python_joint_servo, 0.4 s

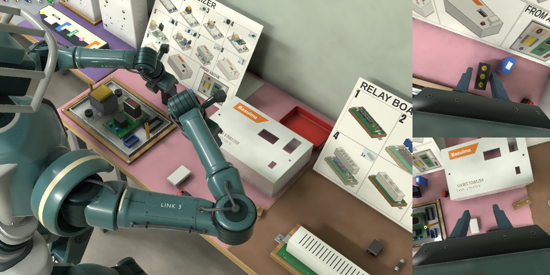R joints 86 60 -79 127 -110 87 66, 446 -221 172, 42 0 -91, 1 -100 1, 51. L joints 66 20 -72 81 -135 83 63, 589 85 42, 41 4 -91, 10 -99 0, 40. Torso joints 318. Base. Camera -221 -814 1214, 48 44 -76, 67 -74 0
right.servo_j([1.496, 1.039, -1.380, 2.209, -1.924, 1.521, 1.146])
right.gripper.move(0.051)
left.servo_j([1.147, 0.347, -1.263, 1.416, -2.364, 1.457, 1.099])
left.gripper.move(0.040)
torso.move(0.318)
base.move(0.000, 0.000, 0.000)

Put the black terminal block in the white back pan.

left.gripper.move(0.002)
